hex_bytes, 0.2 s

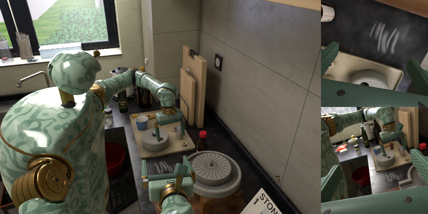R -2 499 548, -13 7 99, 99 1 13, 110. L 26 685 931, 6 99 -13, -94 2 -33, 110. Base. Camera 863, -2 49 87, 100 3 0

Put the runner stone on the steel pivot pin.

80080080080080080000056D8C78C47C477E9EF007800800800
